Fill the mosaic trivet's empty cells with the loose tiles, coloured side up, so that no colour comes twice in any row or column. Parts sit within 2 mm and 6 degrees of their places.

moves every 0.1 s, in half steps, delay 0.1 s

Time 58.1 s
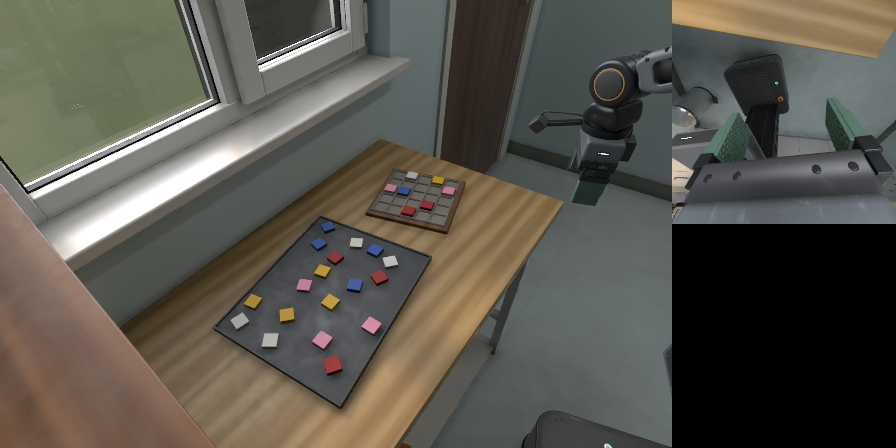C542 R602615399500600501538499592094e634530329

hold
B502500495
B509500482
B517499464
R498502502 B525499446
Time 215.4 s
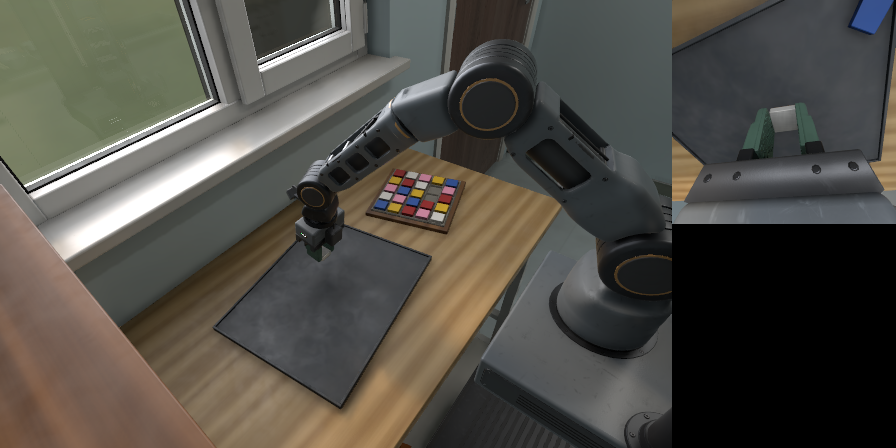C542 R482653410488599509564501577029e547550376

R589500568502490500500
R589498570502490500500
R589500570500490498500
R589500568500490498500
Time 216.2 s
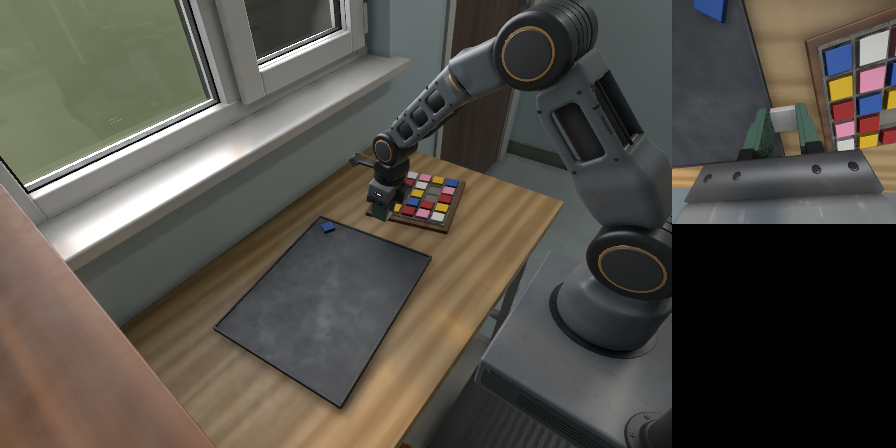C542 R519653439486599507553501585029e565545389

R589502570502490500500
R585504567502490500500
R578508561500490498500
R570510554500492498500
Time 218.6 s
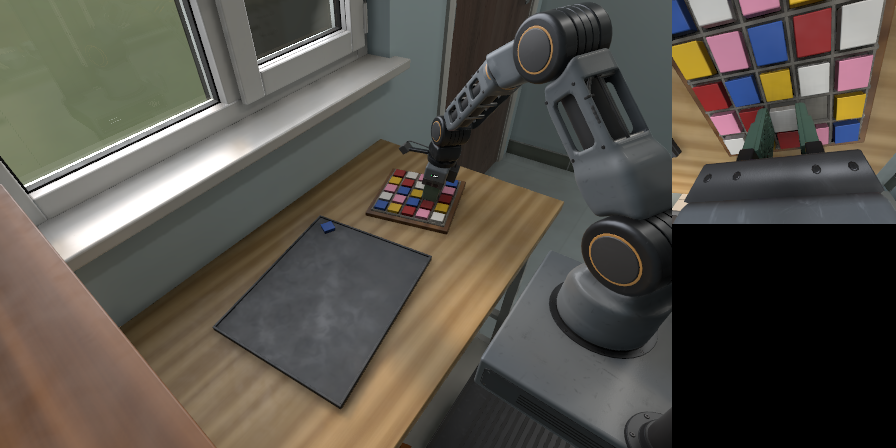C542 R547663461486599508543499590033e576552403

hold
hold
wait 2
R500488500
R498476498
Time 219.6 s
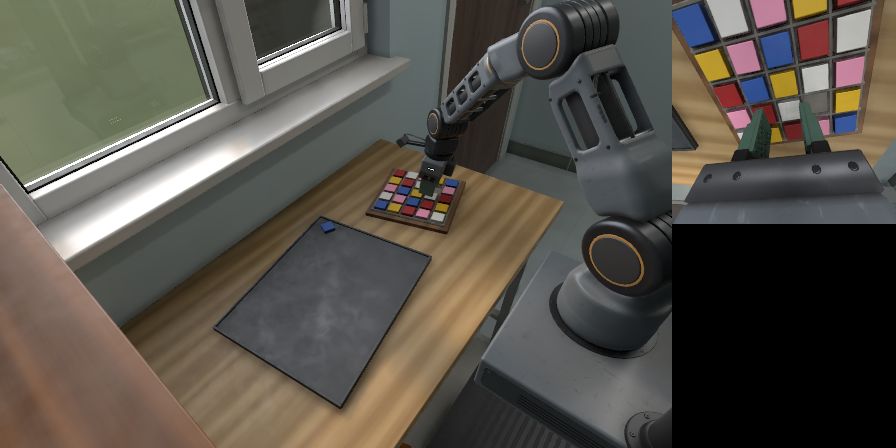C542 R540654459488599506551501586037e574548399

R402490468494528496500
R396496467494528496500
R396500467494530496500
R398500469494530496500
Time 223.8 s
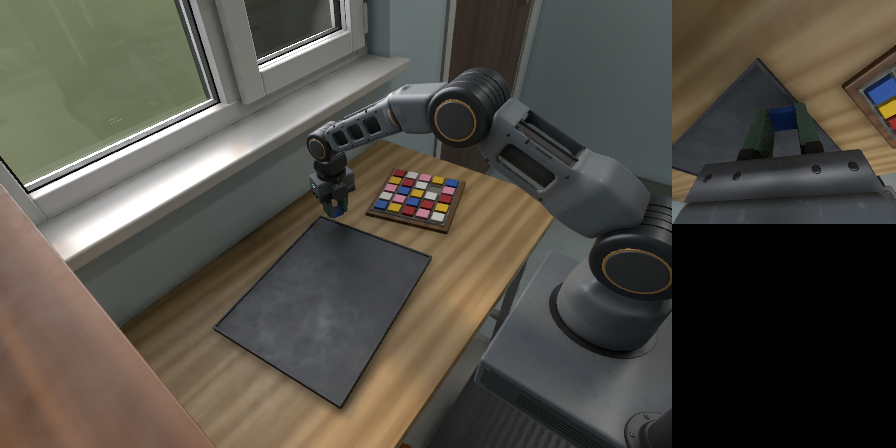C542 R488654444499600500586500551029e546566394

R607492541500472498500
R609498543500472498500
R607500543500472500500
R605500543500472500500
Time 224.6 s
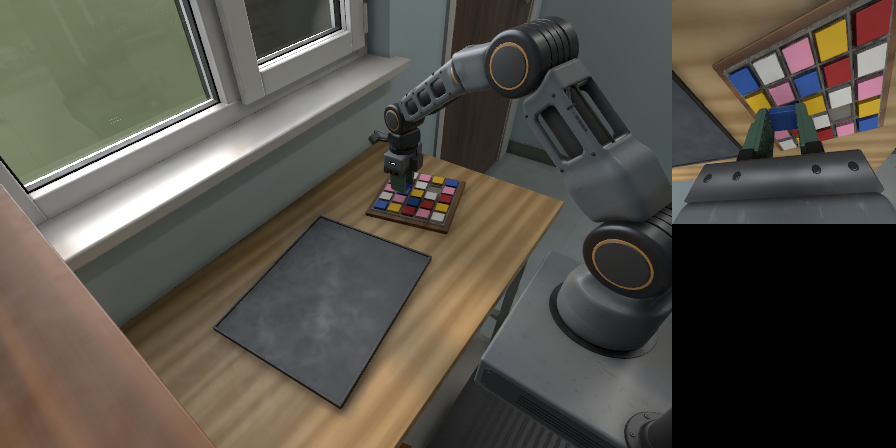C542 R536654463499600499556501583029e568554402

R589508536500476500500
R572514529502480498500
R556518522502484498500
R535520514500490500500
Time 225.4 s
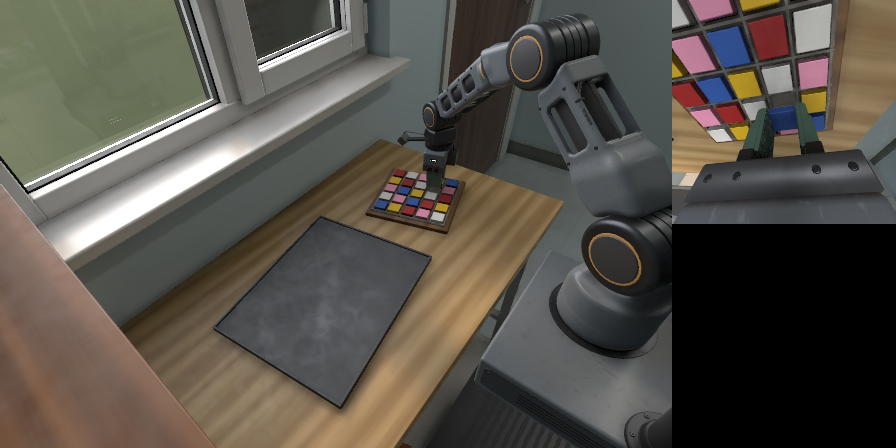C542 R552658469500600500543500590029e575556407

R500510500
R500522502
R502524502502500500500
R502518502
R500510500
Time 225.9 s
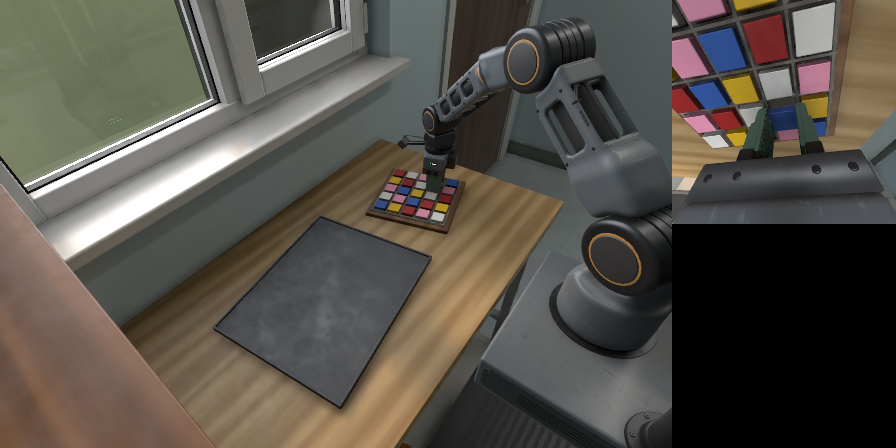C542 R552663469500600501543499590029e575558409

R500508500
hold
R500500500500498498510
R500500500500498498508
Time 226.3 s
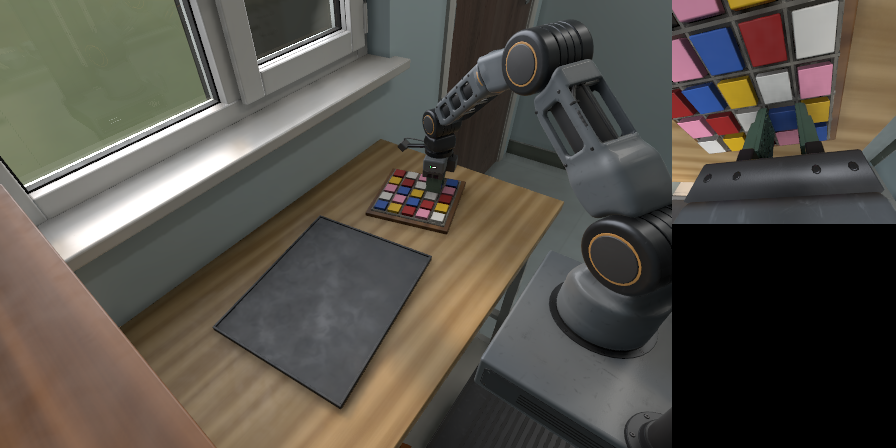C542 R552664470500600501543499591029e575559409

R500500500500500500500
hold
hold
hold
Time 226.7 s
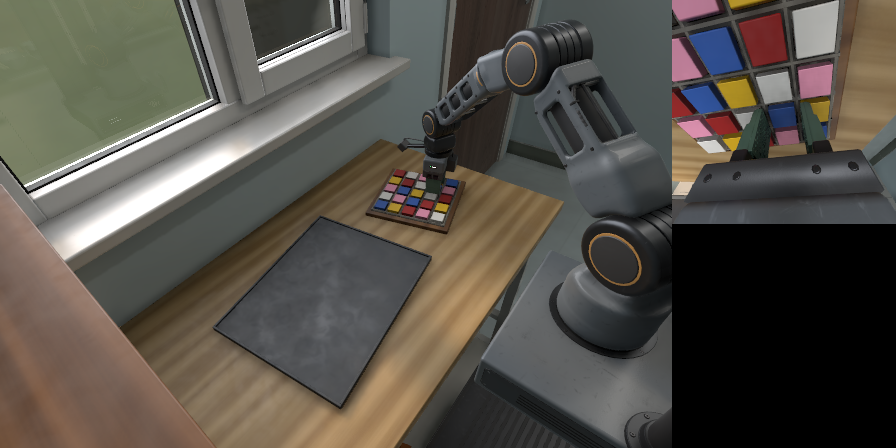C542 R552664470501600501542499591039e575559409

hold
hold
hold
R500490500
R500476500500500500523
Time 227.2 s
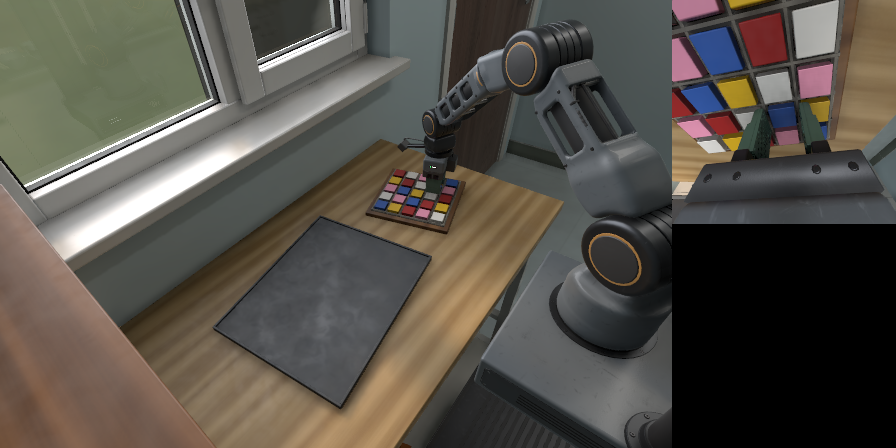C542 R552662470501600501542499591037e575558409

R500456498
R500440498
R502420494
R503408488
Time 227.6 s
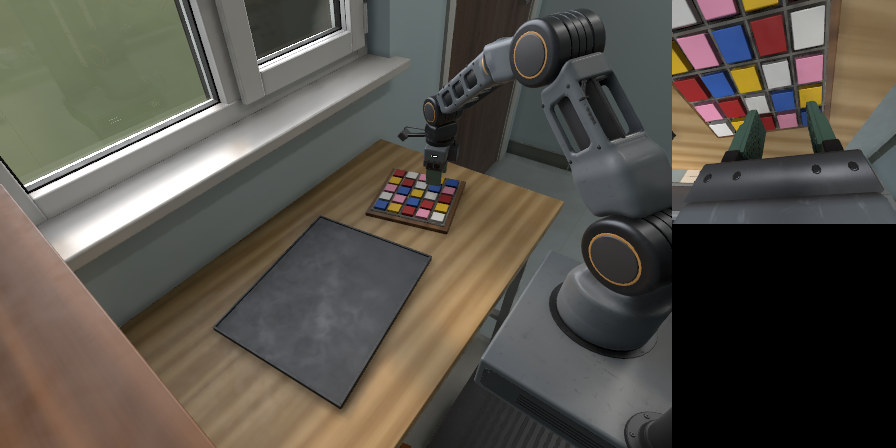C542 R552651469500600501542499591060e577552404

R509400477498500500500
R512402467
R521416447
R527434428
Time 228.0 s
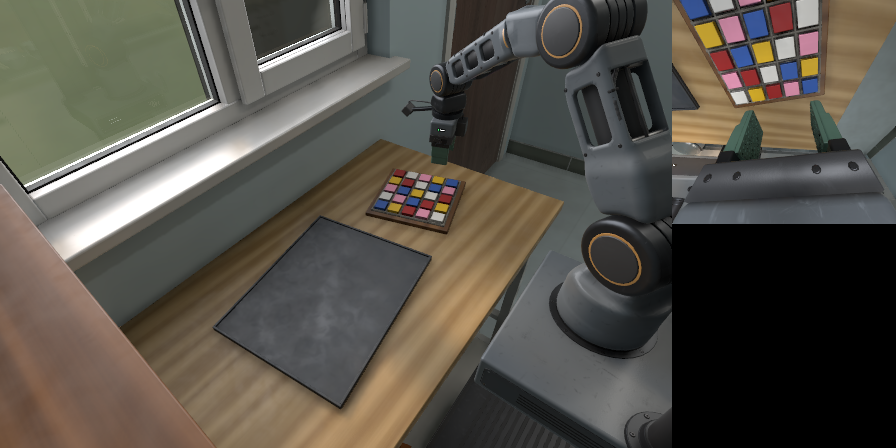C542 R555630460500600500542499591060e581541392

R534462412
R536484405
R534498410
R531500418
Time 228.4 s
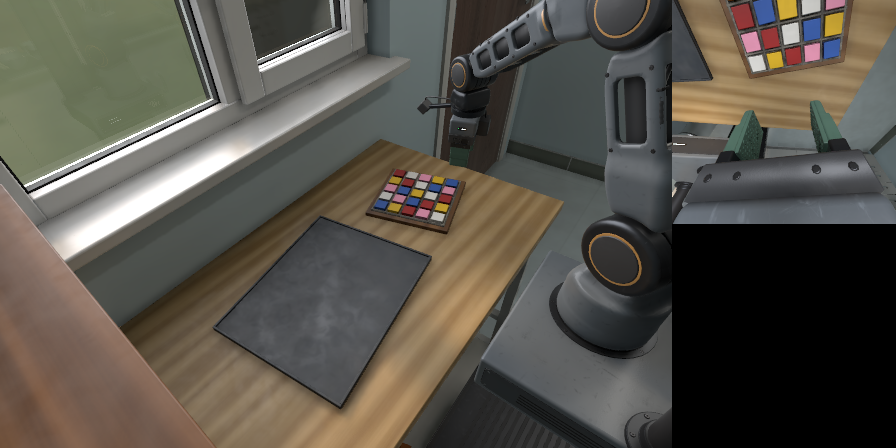C542 R562626441500600501542499591060e587531376

R526500432498500500500
R521500447
R516500463
R510500475
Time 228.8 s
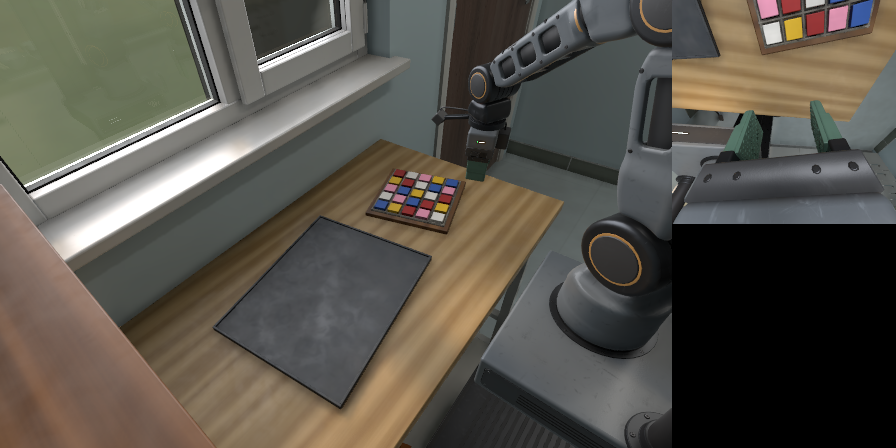C542 R566626431500600500542500591060e591528366

R505500488
hold
hold
hold
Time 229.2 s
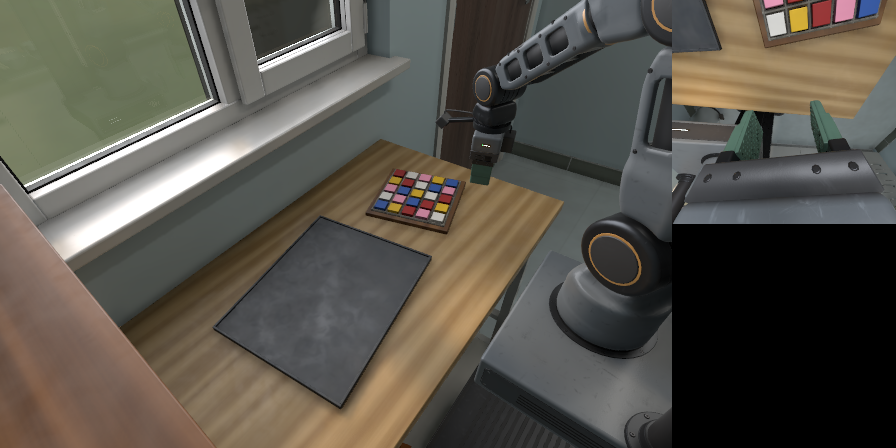C542 R567626430500600500542500591060e592528365

hold
hold
hold
hold
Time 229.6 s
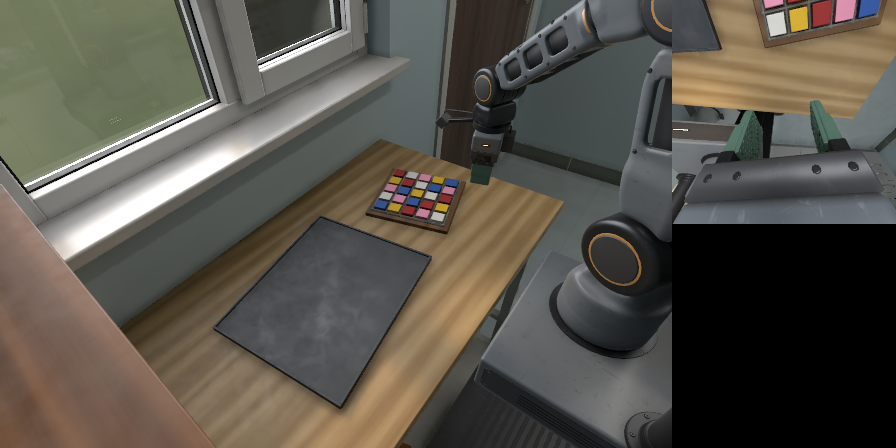C542 R567626430500600500542500591060e592528365

hold
hold
hold
hold
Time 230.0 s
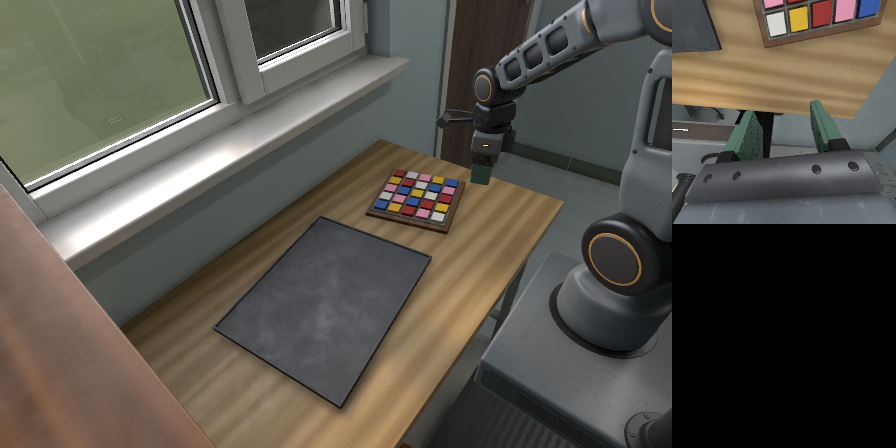C542 R567626430500600500542500591060e592528365

done
